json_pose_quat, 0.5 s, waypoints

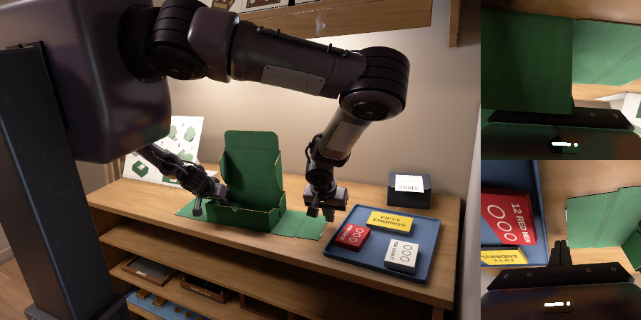R 475 -330 837, 43 2 -90, -4 100 0, 0. L 488 50 827, 70 3 -72, -4 100 0, 2. Base. Camera -371 -579 1368, 79 50 -35, 49 -86 -12
{"right": {"position": [0.475, -0.330, 0.837], "rotation": [0.218, -0.020, 0.976, 0.004], "gripper": 0.000}, "left": {"position": [0.488, 0.050, 0.827], "rotation": [0.376, -0.019, 0.926, 0.006], "gripper": 0.002}, "base": [0.000, 0.000, 0.000]}

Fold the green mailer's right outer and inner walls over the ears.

{"right": {"position": [0.473, -0.322, 0.812], "gripper": 0.005}, "left": {"position": [0.486, 0.049, 0.822], "rotation": [0.384, -0.017, 0.923, 0.006], "gripper": 0.000}}
